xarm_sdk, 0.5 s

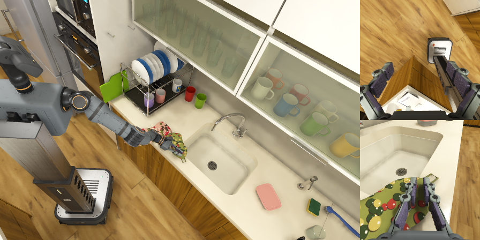R 76 -757 928, -35 -86 -38, -93 37 0, 14. L 402 337 1272, 0 0 -100, 0 -100 0, 106. Camera -605 -552 2213, 60 -13 -79, -2 -99 15
right.set_servo_cartesian([76.2, -756.5, 928.2, 179.8, -67.9, -111.7])
right.set_gripper_position(109)
left.set_servo_cartesian([402.3, 337.3, 1271.6, -180.0, 0.1, 0.0])
left.set_gripper_position(850)

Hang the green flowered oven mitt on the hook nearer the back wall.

right.set_servo_cartesian([23.3, -756.0, 926.1, 179.7, -67.7, -111.6])
left.set_servo_cartesian([401.9, 336.7, 1271.9, -180.0, 0.0, 0.0])
